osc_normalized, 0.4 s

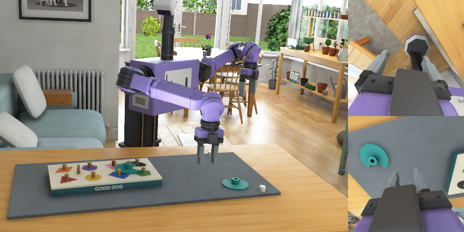R 586 -359 100, -1 0 -100, -55 -83 1, 42. L 350 280 228, 0 0 -100, 0 -100 0, 94. Base. Camera 1431 -1552 658, -62 74 -26, 75 66 5

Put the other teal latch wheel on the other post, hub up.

[0.325, 0.264, -0.099, 0.003, -0.006, 0.406, 0.12, 0.000, 0.000, 0.000, 0.000, 0.000, 0.000, -1.00, 0.000, 0.000, 0.000]
